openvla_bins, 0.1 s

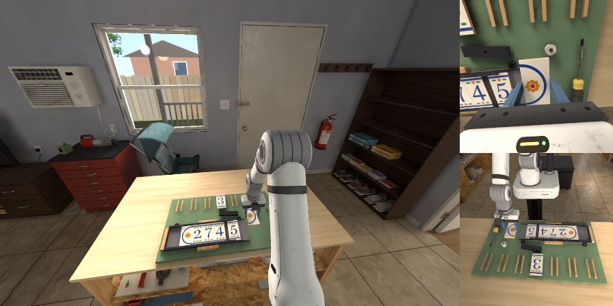R 115 321 801, 1 88 48, 99 -6 10, 54. Camera 749, 0 -88 -48

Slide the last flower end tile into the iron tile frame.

125 138 125 128 128 128 105
